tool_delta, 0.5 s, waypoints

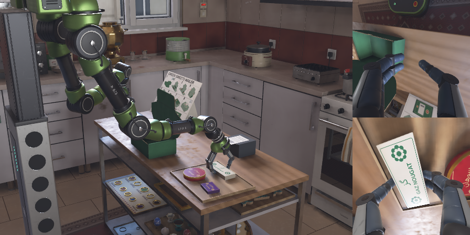R 195 804 1671, 0 100 -1, -95 0 -30, 56, tips 0 -40 145, 12 30 147, -12 35 146. L -282 679 2135, 20 93 -32, -48 38 79, 30, tips 0 25 145, 12 -23 146, -12 -23 146. Base. Camera 1631, 0 32 95, 100 0 0

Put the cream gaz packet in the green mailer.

R500500478500500500483t500519497i500485496m500487498 L500500500500500500499t500500500i500500500m500500500 B500500500
